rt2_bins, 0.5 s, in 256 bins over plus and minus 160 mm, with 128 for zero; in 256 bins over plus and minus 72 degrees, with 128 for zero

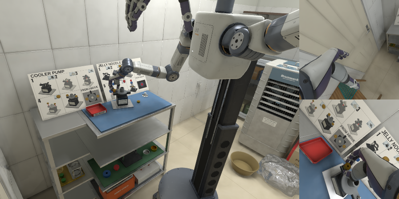R 512 -390 142, 0 0 -100, 71 -70 0, 23, tips 17 27 124, 24 65 125, 6 64 125, -10 42 57, -22 40 53. L 442 400 646, 0 0 -100, -100 0 0, 96, tips 15 12 123, 21 -106 124, 4 -106 125, -13 -107 122, -28 -104 102. Camera 548 763 676, -22 -86 -47, -97 22 6

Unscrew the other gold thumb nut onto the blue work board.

0 129 129 128 128 128 23 194 127 128 128 128 129 128 128 128 128 128 127 135 129 127 133 128 128 128 128 128 128 0 128 128 128 128 128 128 128 128 128 128 128 128 128 128 128
